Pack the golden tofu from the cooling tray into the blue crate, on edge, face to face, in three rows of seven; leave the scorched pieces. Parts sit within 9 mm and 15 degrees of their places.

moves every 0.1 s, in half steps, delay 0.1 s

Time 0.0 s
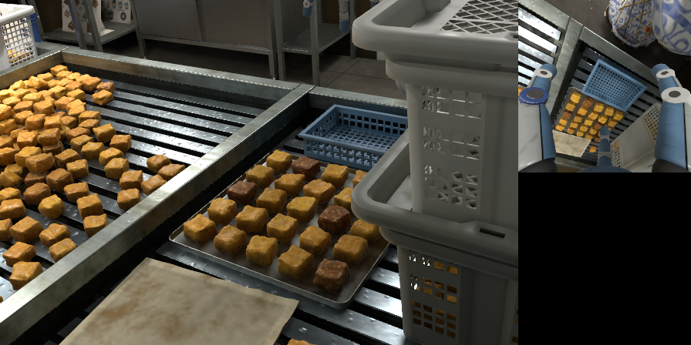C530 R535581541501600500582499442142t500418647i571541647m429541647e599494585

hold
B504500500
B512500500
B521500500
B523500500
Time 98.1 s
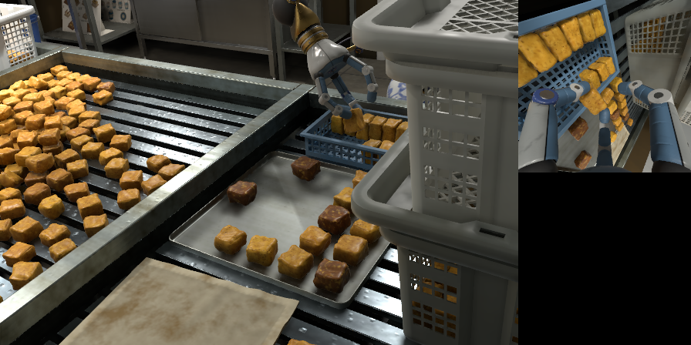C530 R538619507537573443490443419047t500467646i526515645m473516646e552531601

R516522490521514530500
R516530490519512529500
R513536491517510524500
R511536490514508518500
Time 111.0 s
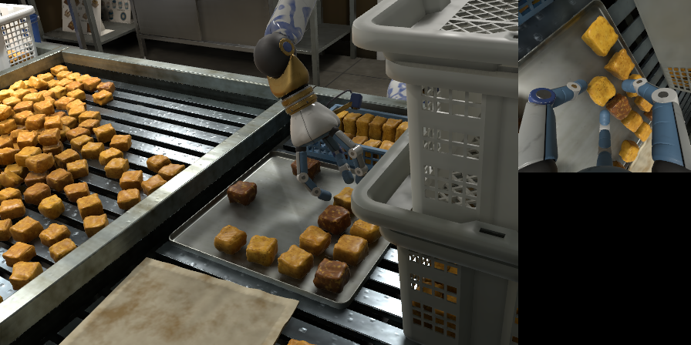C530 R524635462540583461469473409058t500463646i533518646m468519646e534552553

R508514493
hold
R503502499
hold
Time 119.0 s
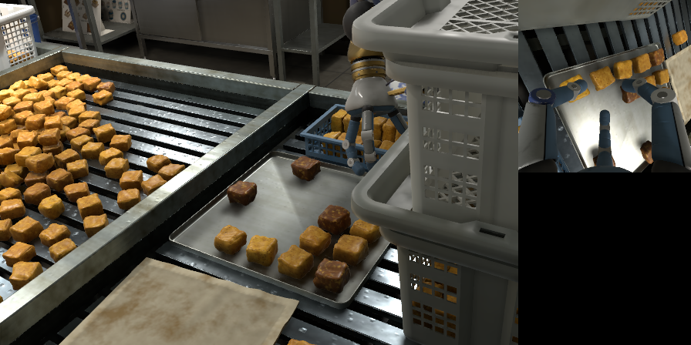C530 R538626459498584445400493493059t500463646i533518647m468519647e568525552

R504514469509522486500
R502508486503512493500
hold
R500500500
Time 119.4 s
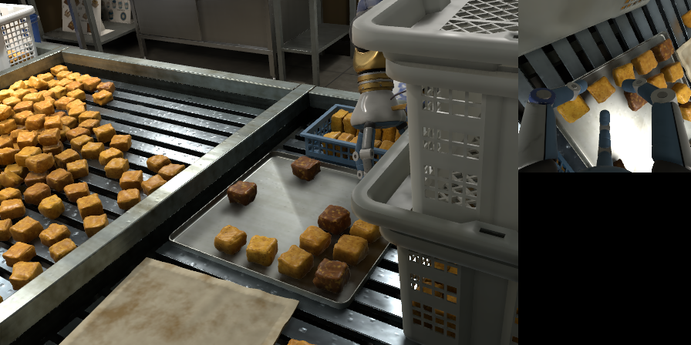C530 R538628455498586449400500504059t500463646i533518647m468519647e570527547

hold
R500502500501500503500
R501512498505498509500
R503524495509498518500
R503532493513498524500
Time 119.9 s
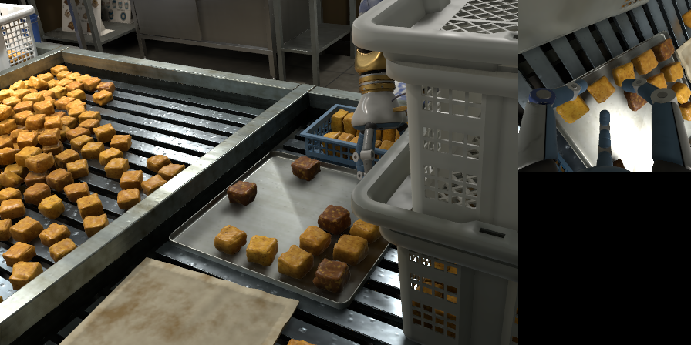C530 R538632455493587452400493502059t500463646i533518647m468519647e573528543

R504532491512498526500
R501526489510498520500
R497520488507498514500
R497510492503500508500
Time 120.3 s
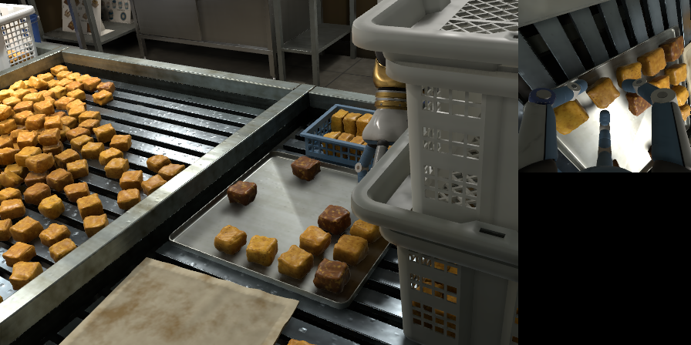C530 R538637453481589458402479500059t500463646i533518647m468519647e580530535

hold
hold
hold
hold
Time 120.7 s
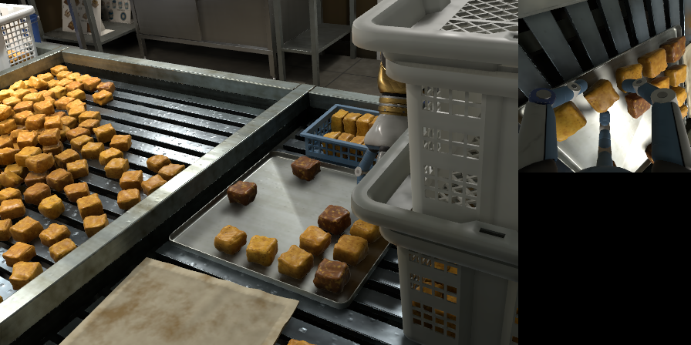C530 R538638452479589459403477500059t500463646i533518647m468519647e581531534

Rt500505500i495498500m505497500
hold
Rt500505500i495498500
Rt500501500i498499500
Rm501499499
hold
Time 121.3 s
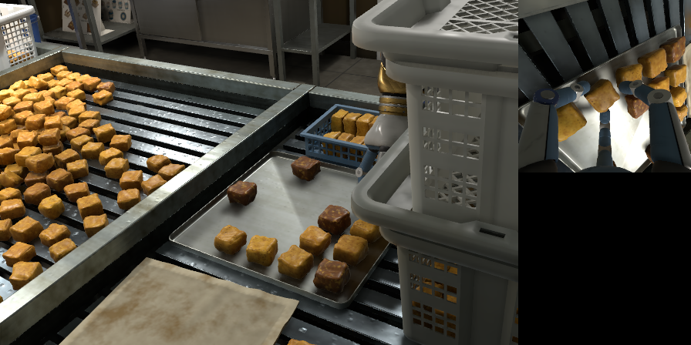C530 R538638452479589459403477500050t500467647i528516647m471517647e581531534

R499496502500496496500t500502499i499499499m502498499
R496490503496492489500
R493482505489488481500t500502500
R493472510486482473500
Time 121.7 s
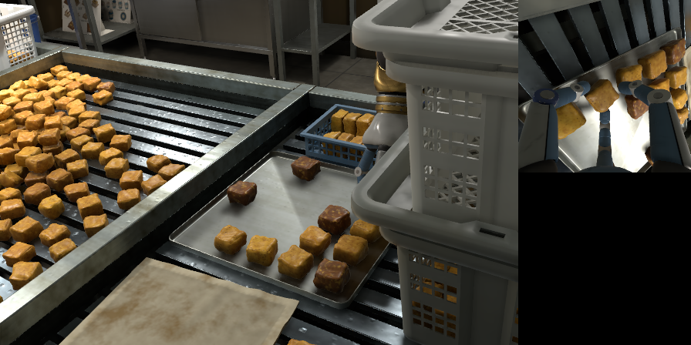C530 R538637452486589456402483496048t500467646i527515646m472517646e574530539

R490458511485474466500
R488444512484464464500
R483438527483458474500
R477442553484456492500
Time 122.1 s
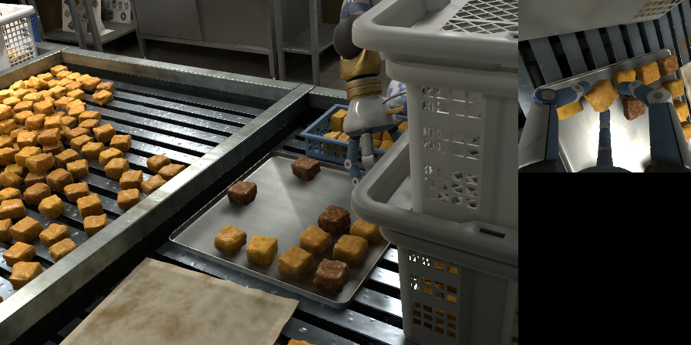C530 R536626455517583447403504476048t500468647i526515646m472517646e556531552

R474452574483456507500
R469464587481460517500
R469476594476462522500
R470486594474462523500
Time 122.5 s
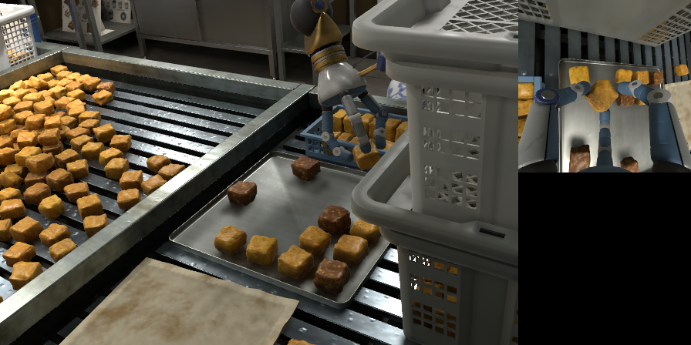C530 R530616474528576441418487445047t500468647i526515646m472517646e554528569

R474492592473462520500
R477498591472460517500
R475504590470458517500e466524577
R473504589469458514500
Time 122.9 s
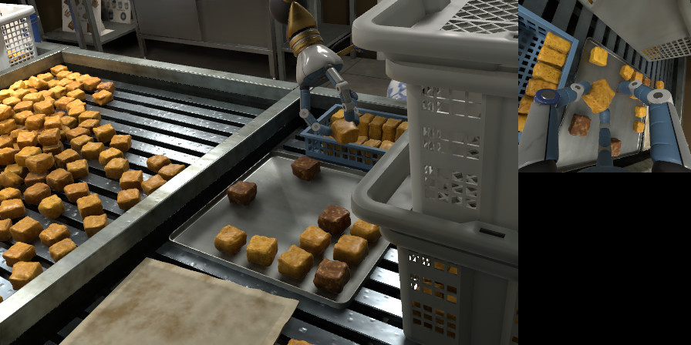C530 R525614491534568435437465431047t500468647i526515646m472517646e550529585

R472504591469458509500
R474506587468456507500
R475506579469458505500
R478504569474464503500
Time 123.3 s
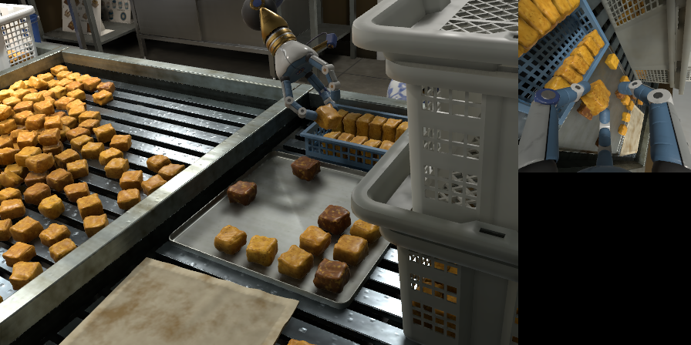C530 R520615510550554433464442427047t500468647i526515646m472516646e541540599

R482504556479470501500
R486506542485476499500
R490504526491486500500m501499500
R497502512496494498500
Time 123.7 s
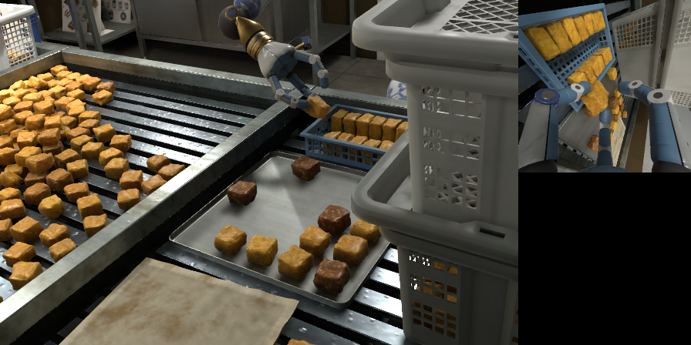C530 R516615522563545436480431431047t500468647i526515646m472516646e535548604

R501500503
hold
hold
R504500497507504512500t500502499i498499500m503498499
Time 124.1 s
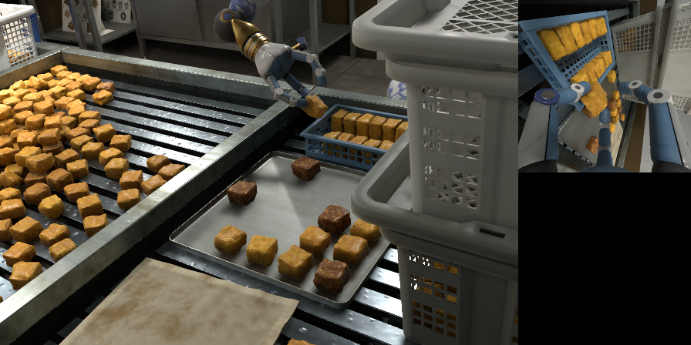C530 R516615523564544437480431431047t500468647i526515646m472517647e534548604

R509500495517510524500t500503499
R514500493521514530500i498499500m504497499
R512500493522514533500
R512502493522514533500
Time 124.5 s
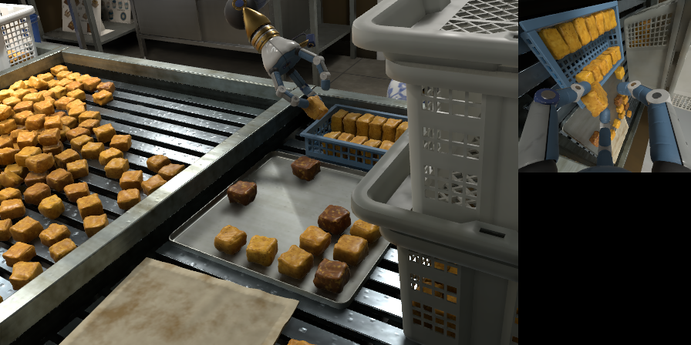C530 R518616522549562439486436424045t500468646i525514646m473516646e547535600

R512504493522514533500m502497500
R512504493524514534500t500503499
R512504493525514532500
R513506491523514531500
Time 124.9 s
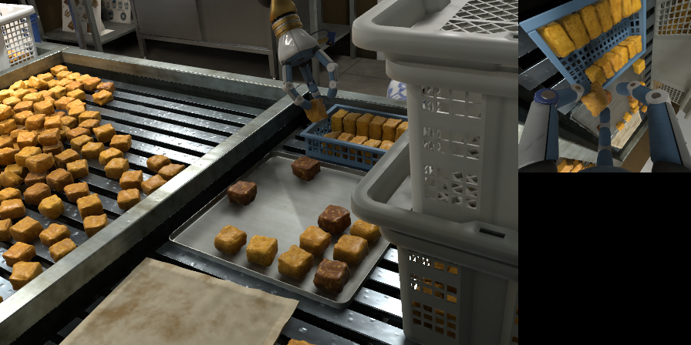C530 R520618520522584450492450414044t500469646i524514646m473516647e563522591

R511510490522514533500
R511520490519512529500
R511530490516510521500
R511540492510506511500
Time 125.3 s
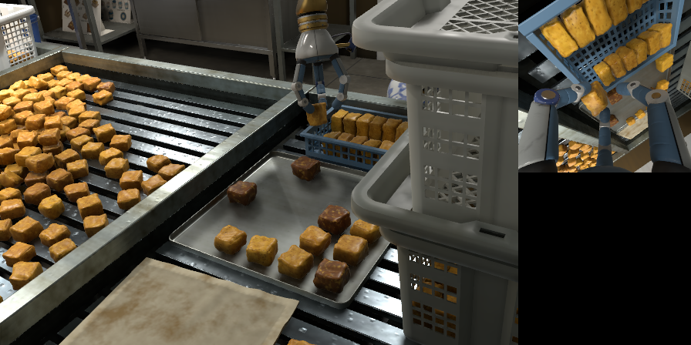C530 R522622518501592461494461408044t500469646i524514646m473516647e575517582

R510546494
R507540495501500503500
R504530495
R503516499500500500500
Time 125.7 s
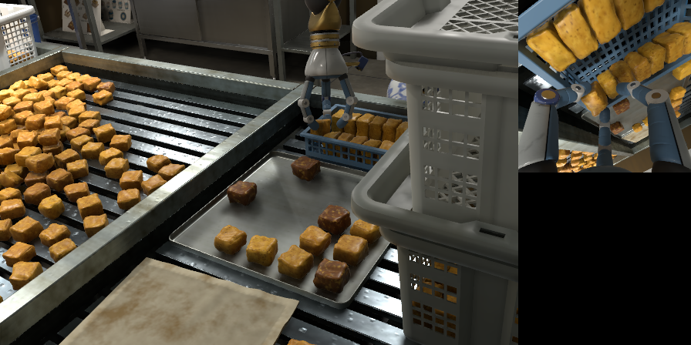C530 R523631517496593464494463407044t500469646i524514646m473516647e570519582

R500504500
Ri499499500m503497499
hold
Rt500502500m502498499
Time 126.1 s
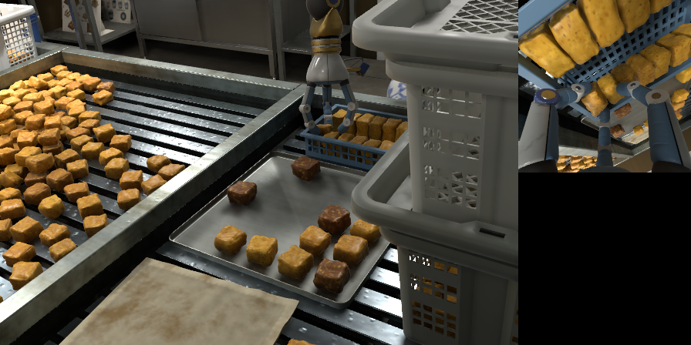C530 R523632517497593464493463407044t500469646i524514646m473516647e569519582

R500498500496500503500t500501500m501499500
R499494497494500504500t500499500i501501500m499500500
R499492493493500505500t500499500i502501500m498501500
R497494488493500505500t500498500i503502500m498501500
